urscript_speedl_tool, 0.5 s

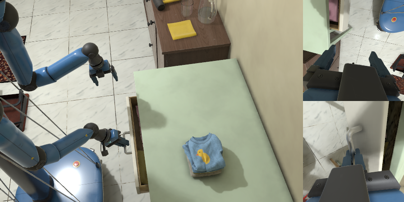R -202 1452 781, 63 77 9, 76 -64 11, 12. L -290 1255 1044, 17 98 2, -98 17 -12, 94. Base. Camera 2172, -4 81 58, 100 5 0

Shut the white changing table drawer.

speedl(in_tool([0.001, 0.057, 0.048, -0.12, -0.01, -0.01]), a=5) # right
rq_move(255) # right
speedl(in_tool([0.000, 0.000, 0.000, 0.00, 0.00, 0.00]), a=5) # left
rq_move(0) # left
set_base([0.000, 0.000, 0.000])
